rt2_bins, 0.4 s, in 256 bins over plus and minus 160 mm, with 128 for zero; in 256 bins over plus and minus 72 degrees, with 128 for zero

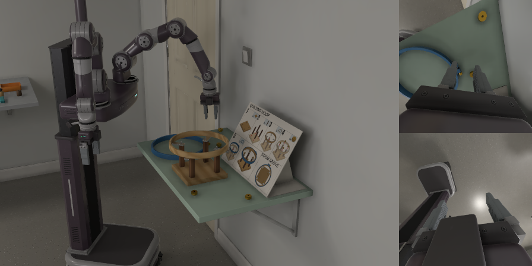R 117 -398 151, 0 0 -100, 0 -100 0, 94. L 495 224 132, 3 7 -100, 100 5 4, 39. Base. Camera 942 -2072 972, -20 91 -37, 98 21 -1

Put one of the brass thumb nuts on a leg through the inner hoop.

0 128 128 128 128 128 128 0 139 189 100 124 130 156 150 128 128 128
